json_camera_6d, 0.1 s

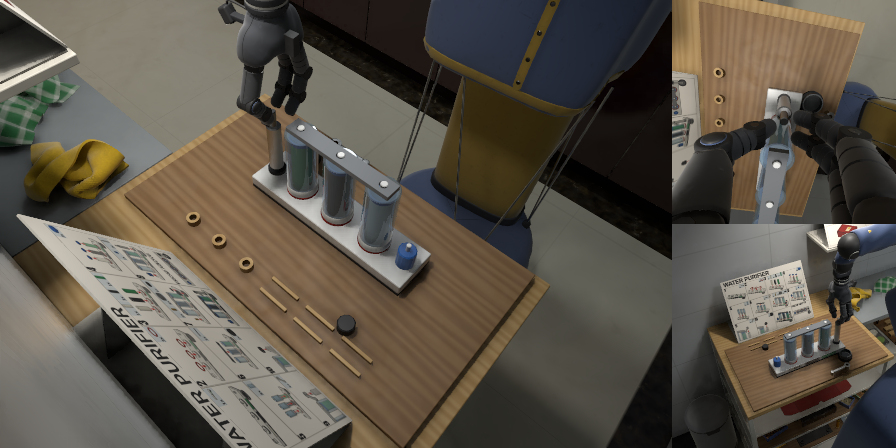R -99 -191 820, -4 58 81, 58 -65 49, 19, tips 0 -21 176, 15 21 178, -15 20 178. Camera 760, 4 -58 -82
{"arm": {"position": [-0.099, -0.191, 0.820], "rotation": [-0.810, -0.493, 0.316, 0.585, -0.648, 0.487], "gripper": 0.019, "thumb": [0.000, -0.021, 0.176], "index": [0.015, 0.021, 0.178], "middle": [-0.015, 0.020, 0.178]}}

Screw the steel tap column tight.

{"arm": {"position": [-0.098, -0.194, 0.822], "rotation": [-0.980, -0.179, 0.087, 0.196, -0.796, 0.573], "gripper": 0.016, "thumb": [0.000, -0.020, 0.176], "index": [0.015, 0.020, 0.177], "middle": [-0.015, 0.019, 0.178]}}
